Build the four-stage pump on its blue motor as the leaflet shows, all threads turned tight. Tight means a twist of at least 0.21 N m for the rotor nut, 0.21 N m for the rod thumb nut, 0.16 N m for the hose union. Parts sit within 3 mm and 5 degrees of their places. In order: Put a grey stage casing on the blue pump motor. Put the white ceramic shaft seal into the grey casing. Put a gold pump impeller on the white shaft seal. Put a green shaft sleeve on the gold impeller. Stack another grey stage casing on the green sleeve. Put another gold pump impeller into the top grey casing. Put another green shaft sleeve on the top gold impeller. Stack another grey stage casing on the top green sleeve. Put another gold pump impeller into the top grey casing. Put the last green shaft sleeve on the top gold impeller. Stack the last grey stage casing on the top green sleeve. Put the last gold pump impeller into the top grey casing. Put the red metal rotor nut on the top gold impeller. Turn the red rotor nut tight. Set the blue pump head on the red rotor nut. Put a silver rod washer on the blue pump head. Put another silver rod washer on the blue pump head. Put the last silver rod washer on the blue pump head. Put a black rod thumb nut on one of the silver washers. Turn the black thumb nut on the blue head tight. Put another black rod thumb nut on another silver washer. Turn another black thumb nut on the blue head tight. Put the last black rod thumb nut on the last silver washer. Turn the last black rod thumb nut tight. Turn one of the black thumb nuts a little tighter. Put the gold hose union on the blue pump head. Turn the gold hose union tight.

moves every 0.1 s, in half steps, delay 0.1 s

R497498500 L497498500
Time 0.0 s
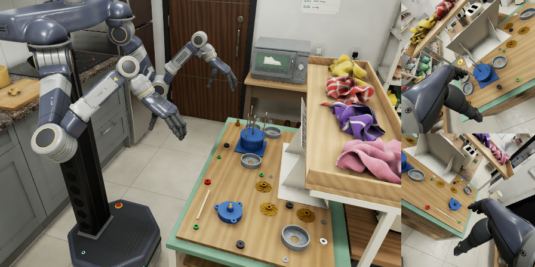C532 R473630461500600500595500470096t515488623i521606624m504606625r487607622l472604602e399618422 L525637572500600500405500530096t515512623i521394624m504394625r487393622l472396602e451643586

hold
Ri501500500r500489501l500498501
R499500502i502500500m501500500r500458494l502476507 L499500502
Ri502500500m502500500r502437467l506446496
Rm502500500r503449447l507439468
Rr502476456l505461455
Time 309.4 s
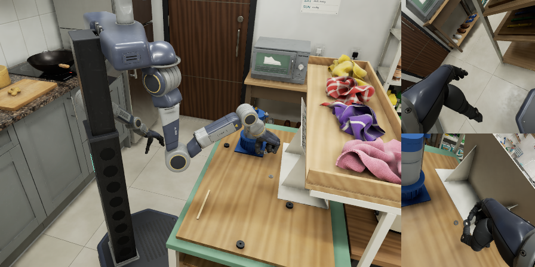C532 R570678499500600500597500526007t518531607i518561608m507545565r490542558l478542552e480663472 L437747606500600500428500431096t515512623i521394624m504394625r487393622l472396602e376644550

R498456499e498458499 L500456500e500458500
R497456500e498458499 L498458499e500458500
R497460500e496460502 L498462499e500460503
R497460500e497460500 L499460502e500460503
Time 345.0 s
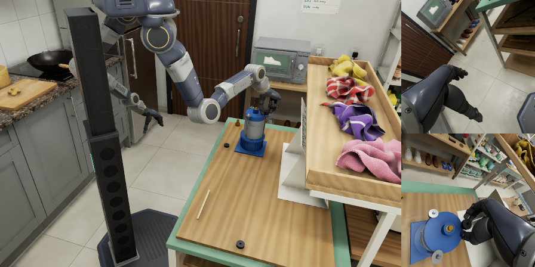C532 R578657551500600499575501566029t514525625i524569625m506568625r490541560l479539555e507620477 L437715606500600500428500431096t515512623i521394624m504394625r487393622l472396602e376611551

R501500498502400501500r500501503l500500502
R498498499500398500500r500500502
R497496500502408501500t500507500i500495500m500495500r500499503l500501502
R498496499502426501500
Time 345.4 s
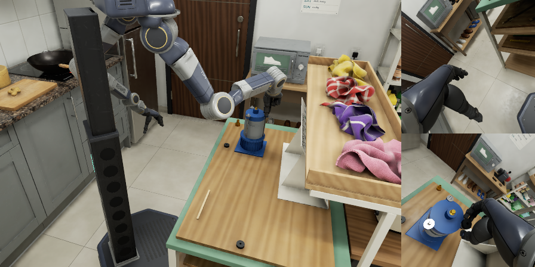C532 R578657551500600499518501598028t515525625i524569625m506569625r490542564l479539558e517613477 L437715606500600500428500431096t515512623i521394624m504394625r487393622l472396602e376610551

R497496500t500507500i500495500m500495500
R497498500500514500500t500504498i500498499m500498499
R497500497500558500500t501512496i499495498m500496498r500500498l500500499
R497500497500586500500t502518494i499493498m500494497r500500497l501500497
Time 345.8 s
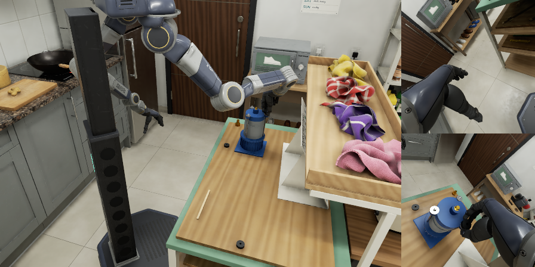C532 R578657551500600500498500600021t514529625i524566626m506565625r490541566l479539559e519611478 L437715607500600500428500431096t515512623i521394624m504394625r487393622l472396602e376610551

R496498499500598500500t503519494i499491498m500492497
R497498500500600500500t503517495r500500497l501501497
R499498502500598500500t504516495i498490497r500500497
R499496502500598500500l500500498e457528540
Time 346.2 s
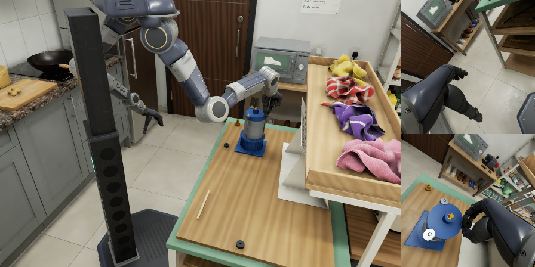C532 R578657551499600500565501576019t513531624i525565626m506565625r490540562l479540556e507620478 L437715606500600500428500431096t515512623i521394624m504394625r487393622l472396602e376610551

R499498502498600499500t504517495i498491497r500500497l500500498e463520558
R500498500498602499500
R498498499498602499500r500501497l500501498
R500498500497604500500
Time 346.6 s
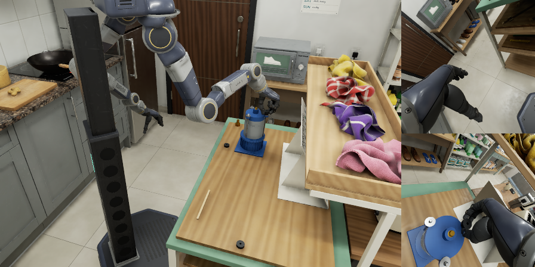C532 R578657551499600501599501511019t514531624i524565625m506564625r490540559l479540553e503622490 L437715606500600500428500431096t515512623i521394624m504394625r487393622l472396602e376610551

R501498498497608500500
R500498497498610499500r500501498l500501498
R500498497498606499500
R500496497500590500500
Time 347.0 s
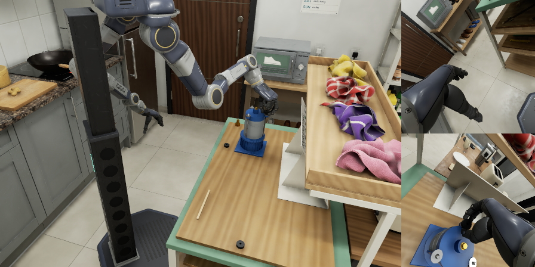C532 R578657551500600500576500436019t514530625i524565625m506564625r490542557l478541551e511612508 L437715607500600500428500431096t515512623i521394624m504394625r487393622l472396602e376610551

R500496497500568500500t504518494m499494497r500501499
R498496496500538500500
R498496496500514500500
hold
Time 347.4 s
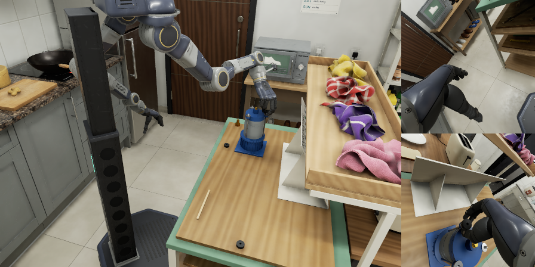C532 R578657551500600500544500410019t514530624i524565625m506564625r490543556l478542551e514605516 L437715607500600500428500431096t515512623i521394624m504394625r487393622l472396602e376610551

hold
R498496496500474500500t503515496i498493499m500495499
R501496496500446500500t501506499i499497500m500498500
R501494496500422500500t499499500i500500499m500501500e480552427
